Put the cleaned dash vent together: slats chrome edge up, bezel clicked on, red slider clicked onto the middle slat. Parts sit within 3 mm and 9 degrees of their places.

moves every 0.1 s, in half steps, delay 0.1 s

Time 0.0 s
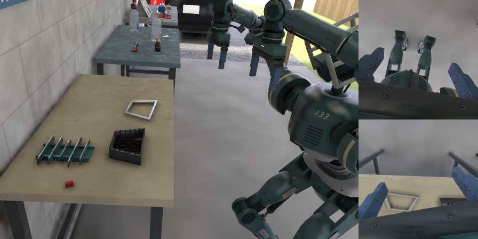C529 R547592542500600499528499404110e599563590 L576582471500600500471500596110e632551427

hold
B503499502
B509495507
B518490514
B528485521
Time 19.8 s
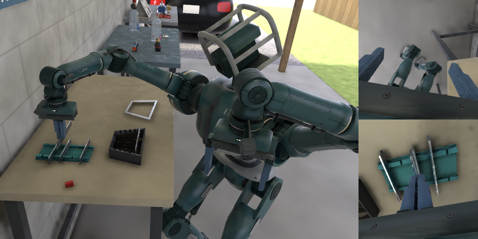C529 R419641466500600502400500498002e449590535 L542604378500600500407500536110e612575388

R602500520e509488544
R602500520e508488535
R600500518e508488529
R600502518503500499500e509488521
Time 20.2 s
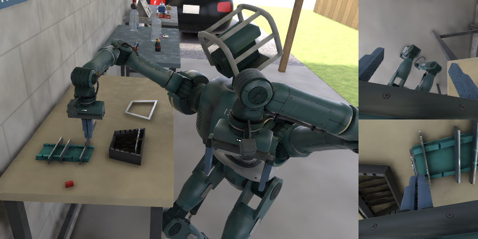C529 R441641470499600503400499498002e451587544 L542604378500600500407500536110e612575388

R600502519e509488514
R590500518e509486510
R582500515501500498500
R568504512
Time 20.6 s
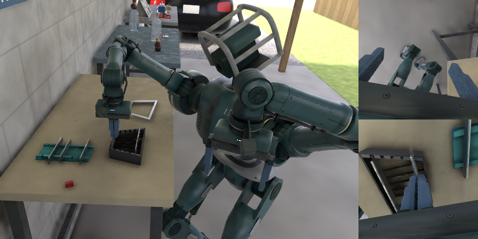C529 R462642474499600504400499498002e453584546 L542604378500600500407500536110e612575388

R554506510
R534512507
R516516502
R504512500
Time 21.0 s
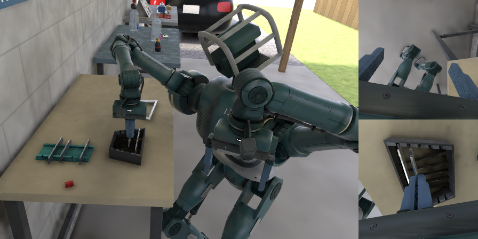C529 R472644476499600505400499498002e453583546 L542604378500600500407500536110e612575388

hold
hold
hold
R498502499
R498508499502500501500
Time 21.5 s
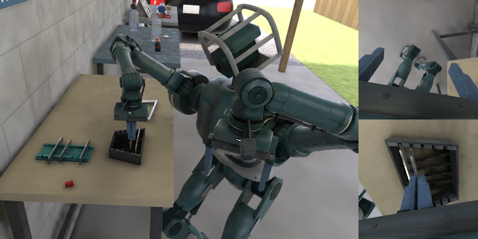C529 R472645476500600505400500498002e453584546 L542604378500600500407500536110e612575388

R500512500
R500512500
R500510500
R500510500
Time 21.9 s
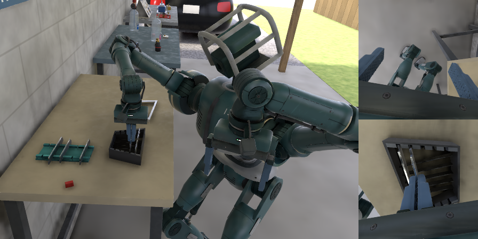C529 R472647476499600506400499498002e453584545 L542604378500600500407500536110e612575388

R501510498
R499508497
R500506496
R501506496
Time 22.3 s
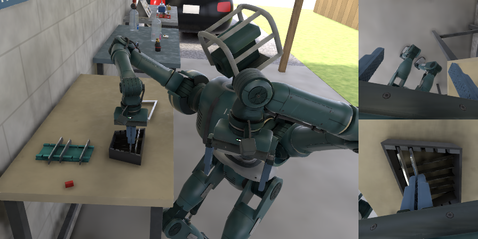C529 R472649475499600506400499498002e452585544 L542604378500600500407500536110e612575388

R501506498
R500508500498500499500
R499510502496500500500
R499510502494500500500
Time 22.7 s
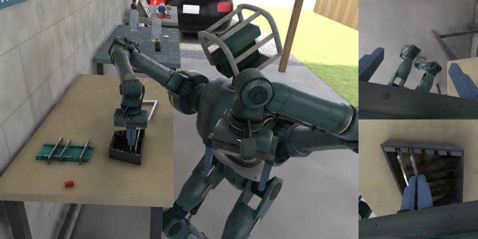C529 R472651475499600504400499498002e452586545 L542604378500600500407500536110e612575388

R499508502
R500504500498500499500
hold
hold
R500500500500500500510
